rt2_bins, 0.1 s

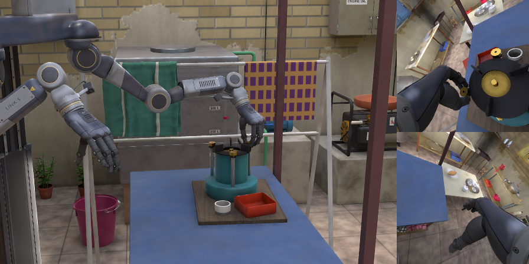R 463 -203 331, 0 0 -100, 100 0 0, 96, tips 15 -12 123, 21 106 124, 4 106 125, -13 107 122, -28 104 102. L 550 564 202, 0 0 -100, -93 36 0, 20, tips 15 -26 125, 24 -60 126, 6 -62 126, -10 -40 66, -21 -39 59. Base. Camera 1268 -1162 735, -46 85 -26, 88 48 -1

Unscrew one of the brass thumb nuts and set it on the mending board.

0 128 128 128 128 128 128 0 128 128 128 128 128 128 128 128 128 128 128 128 128 128 128 127 128 128 128 128 162 247 129 124 126 127 130 127 128 130 127 128 128 126 128 128 126 128 128 128
